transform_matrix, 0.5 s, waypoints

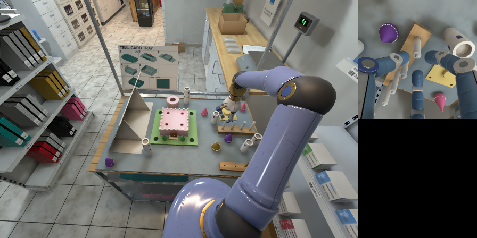R 549 -101 144, 0 -1 -100, 100 -1 0, 26, tips 0 -21 147, 18 10 147, -18 11 147. Base. Camera 17 153 758, 64 2 -77, 3 -100 0
matrix: 0.015 1.000 -0.001 0.549 1.000 -0.015 -0.008 -0.101 -0.008 -0.001 -1.000 0.144; gripper: 0.026; thumb: 0.000 -0.021 0.147; index: 0.018 0.010 0.147; middle: -0.018 0.011 0.147
base: 0.000 0.000 0.000

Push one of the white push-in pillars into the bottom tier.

matrix: 0.009 1.000 0.009 0.549 1.000 -0.009 -0.004 -0.099 -0.004 0.009 -1.000 0.112; middle: -0.017 0.010 0.146
